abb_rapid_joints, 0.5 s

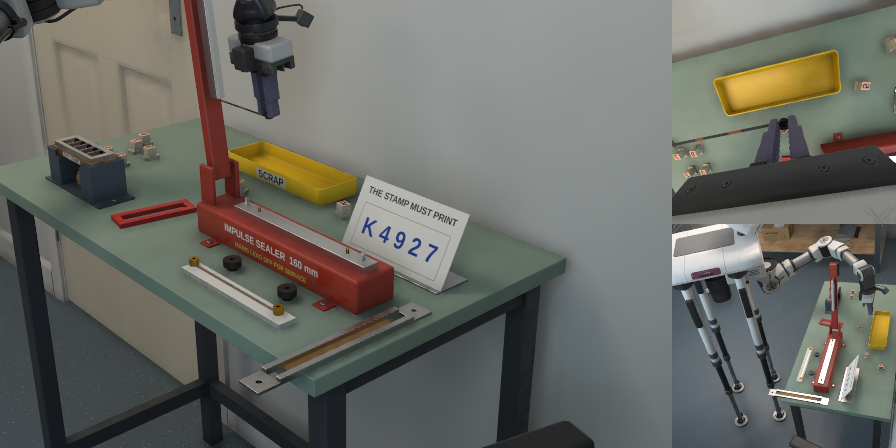R joints -13 106 86 92 79 89 -54, 704 -314 141, 10 -6 -99, -42 -91 1, 13. Torso joints 525. Base. Camera -671 -1011 609, 84 35 -40, 39 -92 -1
MoveAbsJ [-13.4,106.5,85.6,91.8,78.5,89.3,-54.4], vmax, fine, tool0;
g_MoveTo 12.8;
Set_torso [524.9];
Set_base [0.0,0.0,0.0];

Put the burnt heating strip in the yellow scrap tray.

MoveAbsJ [1.0,106.5,89.1,79.8,81.5,87.9,-56.2], vmax, fine, tool0;
g_MoveTo 7.3;
Set_base [-0.1,-0.2,0.0];
